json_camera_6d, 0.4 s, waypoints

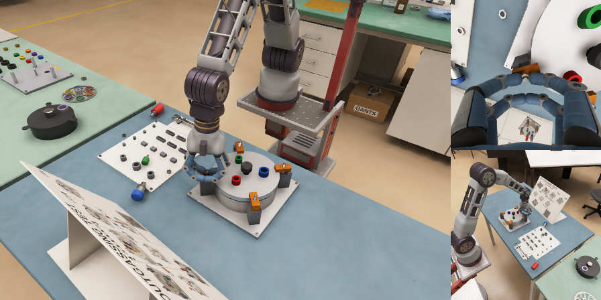R -50 72 808, -4 84 54, 99 11 -9, 8, tips 18 -12 130, 18 12 131, -18 5 130, -18 -6 130. Base. Camera 665, 2 -77 -64
{"arm": {"position": [-0.050, 0.072, 0.808], "rotation": [0.131, -0.536, 0.834, 0.991, 0.106, -0.087], "gripper": 0.008, "thumb": [0.018, -0.012, 0.130], "index": [0.018, 0.012, 0.131], "middle": [-0.018, 0.005, 0.130], "ring": [-0.018, -0.006, 0.130]}, "base": [0.000, 0.000, 0.000]}

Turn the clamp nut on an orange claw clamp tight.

{"arm": {"position": [-0.064, 0.068, 0.815], "rotation": [0.826, -0.235, 0.513, 0.547, 0.552, -0.629], "gripper": 0.000, "thumb": [0.018, -0.005, 0.126], "index": [0.018, -0.002, 0.123], "middle": [-0.018, -0.006, 0.123], "ring": [-0.018, 0.004, 0.123]}, "base": [0.000, 0.000, 0.000]}
